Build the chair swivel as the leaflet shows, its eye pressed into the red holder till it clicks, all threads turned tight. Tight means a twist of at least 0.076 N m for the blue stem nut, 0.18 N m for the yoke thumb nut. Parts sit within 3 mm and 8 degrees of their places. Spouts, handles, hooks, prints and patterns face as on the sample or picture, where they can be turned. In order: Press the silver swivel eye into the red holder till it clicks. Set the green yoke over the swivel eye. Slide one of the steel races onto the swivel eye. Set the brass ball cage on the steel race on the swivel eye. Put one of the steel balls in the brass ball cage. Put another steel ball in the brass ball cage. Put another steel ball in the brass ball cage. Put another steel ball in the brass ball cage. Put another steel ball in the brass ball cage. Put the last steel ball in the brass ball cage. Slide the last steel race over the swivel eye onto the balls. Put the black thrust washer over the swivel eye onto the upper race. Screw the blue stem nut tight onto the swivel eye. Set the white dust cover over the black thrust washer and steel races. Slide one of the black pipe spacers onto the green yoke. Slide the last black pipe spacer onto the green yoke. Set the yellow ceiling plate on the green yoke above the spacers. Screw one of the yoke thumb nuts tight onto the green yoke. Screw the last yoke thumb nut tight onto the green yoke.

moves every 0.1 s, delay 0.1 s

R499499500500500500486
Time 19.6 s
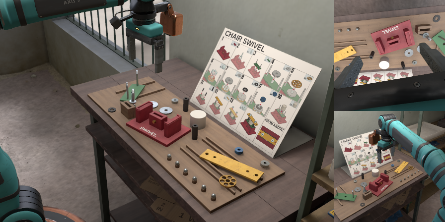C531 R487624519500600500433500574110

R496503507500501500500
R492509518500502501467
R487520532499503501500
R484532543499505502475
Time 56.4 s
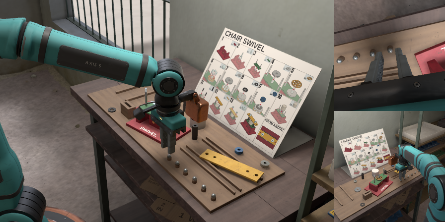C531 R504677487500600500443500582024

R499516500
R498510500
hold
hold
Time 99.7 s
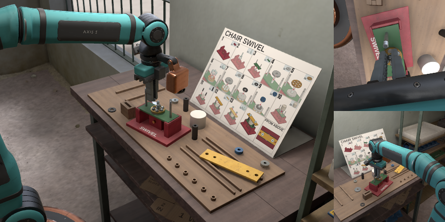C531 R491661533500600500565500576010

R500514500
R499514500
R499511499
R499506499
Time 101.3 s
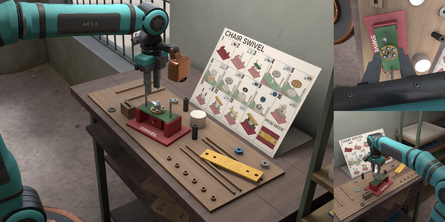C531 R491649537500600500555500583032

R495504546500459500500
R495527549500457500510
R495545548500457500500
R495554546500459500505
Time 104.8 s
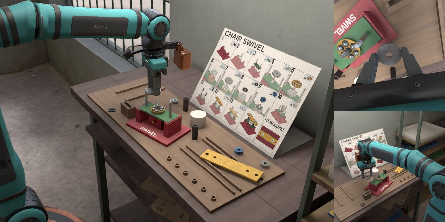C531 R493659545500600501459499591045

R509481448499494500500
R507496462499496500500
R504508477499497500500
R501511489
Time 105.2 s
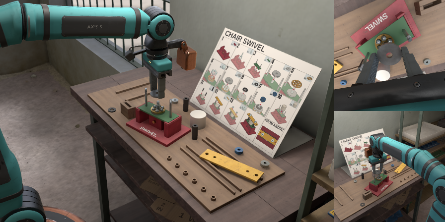C531 R495656531500600501454499589045

R500506496
hold
hold
R499501500
R499504500
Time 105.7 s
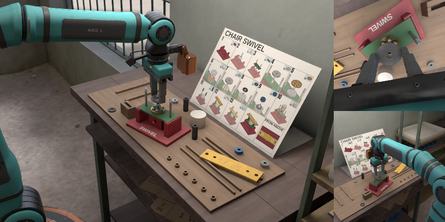C531 R496658529500600500452500588045

R499511499
R499516499
R499516499
R499512500
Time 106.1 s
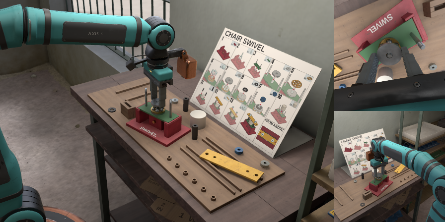C531 R496663529500600500452500588045

R499506500
hold
hold
hold
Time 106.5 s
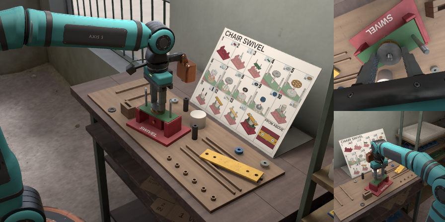C531 R496665529500600500452500588045

R499499499500500500510
hold
hold
hold
R499492500
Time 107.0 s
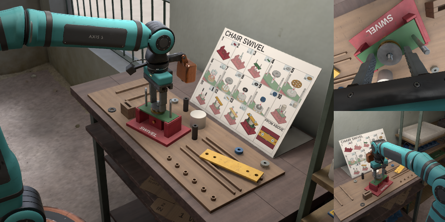C531 R496665529500600500452500588055

R499479500
R496463502
R493448504
R482446511500499500497
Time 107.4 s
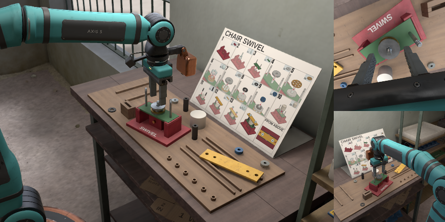C531 R495655530500600500452500588055

R469454520500498500500
R456477528500497500496
R450504532500496500500
R450529532500496500497
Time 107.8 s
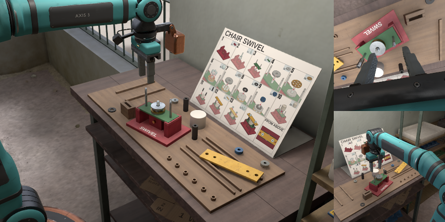C531 R484644537501600500450501587049

R452543531501496501500
R455549530501497501500
R456552529501497501500
R458551527501497500496
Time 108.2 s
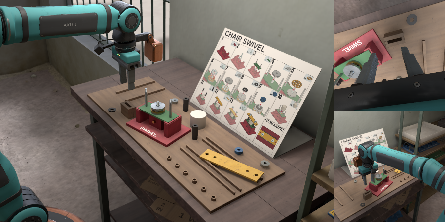C531 R468658548500600499446501584046

R461548524501497500500
R468542519
R478535513
R487524508
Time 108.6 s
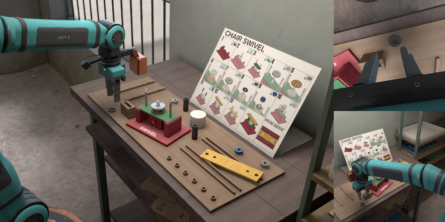C531 R455675557501600500444501583042

R494513503
R498504501500499500500
R499500499
hold
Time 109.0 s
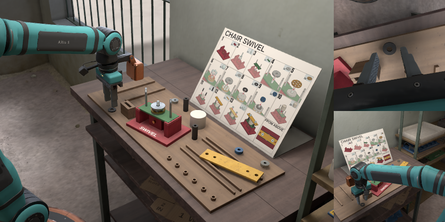C531 R453679558500600500443500582042

hold
R500507500500500500497
R500515500
R501519500
R501516500
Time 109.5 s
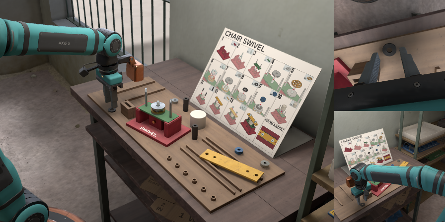C531 R453682558500600499443501582039

R500510500
hold
hold
R499499499501500500483
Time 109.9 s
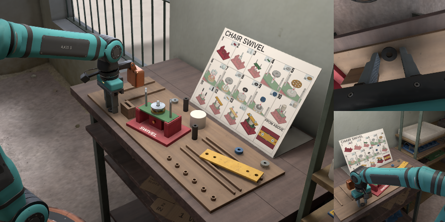C531 R454686559500600500443501582039

hold
hold
hold
hold
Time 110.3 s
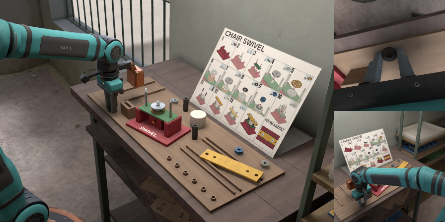C531 R453686558500600500443500582028

hold
R500485499500500500490
R502470498
R505453496
R510443492
R519438486
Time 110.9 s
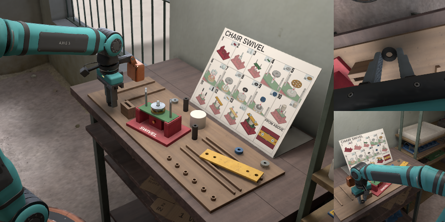C531 R455676558500600500443500582028

R527438480499499500500
R537444474499498500500
R543451470
R550460466499498500500
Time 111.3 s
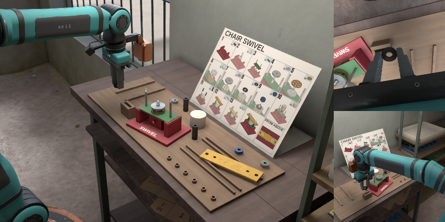C531 R463657552500600500442500582028

R554468463499497500500
R557481460499497499500
R556495460500497499500
R546516466
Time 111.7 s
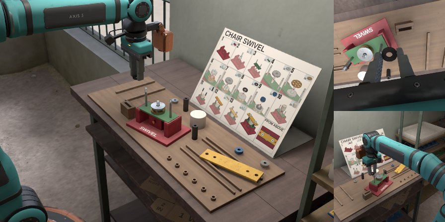C531 R481645540499600500440499580028

R534532475
R520538486499499499500
R509533493
R502520497
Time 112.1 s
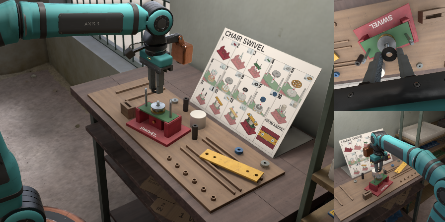C531 R495654529500600500438500579028

hold
hold
hold
R500501500
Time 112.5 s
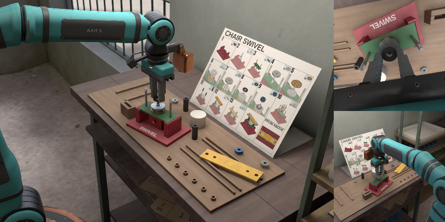C531 R495658529500600500438500578028

R500504500
R500509500
R499513500
R499513500
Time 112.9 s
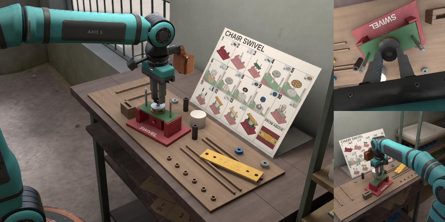C531 R496660529500600500438500578028

R499510500
hold
hold
hold
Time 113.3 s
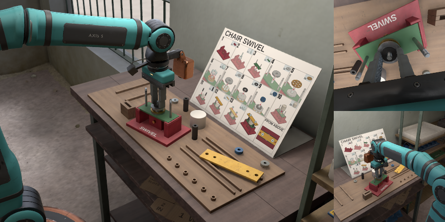C531 R496664529500600500438500578028

hold
R499499499500500500510
hold
hold
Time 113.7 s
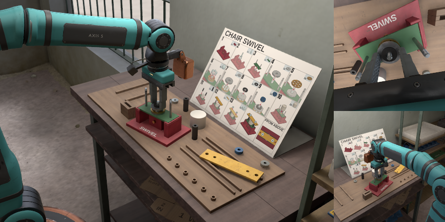C531 R496664529500600500438500578038

R499499500
R499497500
R500484499
R502468498500499500500
R511451493500497500500
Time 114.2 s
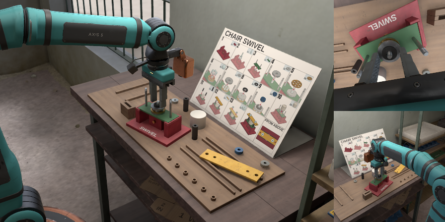C531 R496661529500600500438500578038

R522445488500494500500
R541458479500489500500
R555481471500485500500
R564508466499483500500
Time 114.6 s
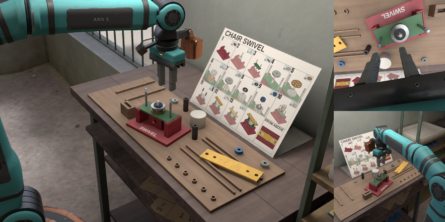C531 R505645524500600500431500572038

R565526466499484500500
R562537467499484500500
R561542467500484499500
R559543468500484499500
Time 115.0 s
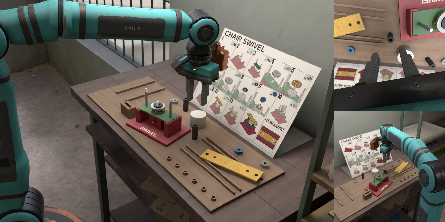C531 R528654512499600500418499557038

R558543469500484499500
R555543471499485499500
R550542473499487499500
R539535479499490499500
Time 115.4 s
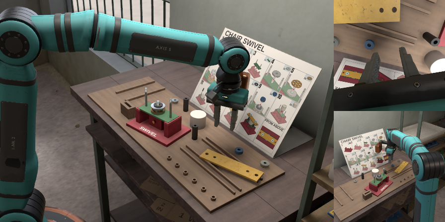C531 R551671500500600500408500539038

R526527486500493500500
R514515492
hold
hold
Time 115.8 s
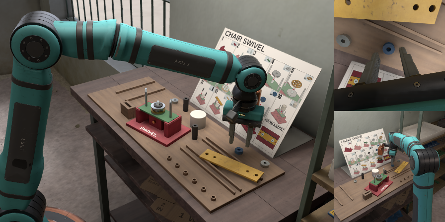C531 R558679496499600500406499533038

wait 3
R498499501
hold
R498498501
hold
